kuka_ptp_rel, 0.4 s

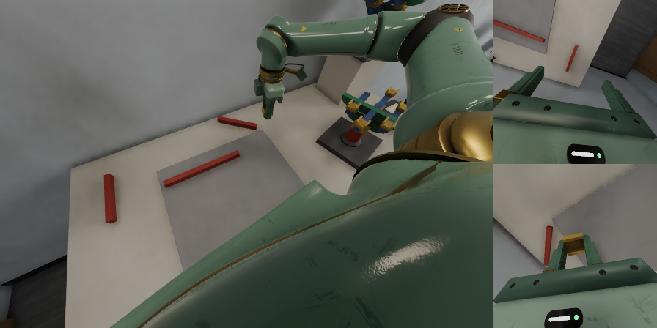R joints 100 66 -101 107 -121 98 124, 448 -350 183, 0 0 -100, -92 39 0, 31. L joints 140 41 -114 90 163 -120 85, 471 249 440, 0 0 -100, 0 100 0, 110. Torso joints 352. Base. Head -34 59. Camera 117 -39 573, 43 -29 -85, -57 -82 0

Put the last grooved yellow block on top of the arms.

R: PTP_REL {A1 4.04, A2 12.20, A3 1.48, A4 -0.56, A5 -1.64, A6 7.10, A7 -2.79}
R: GRIP(0.0)
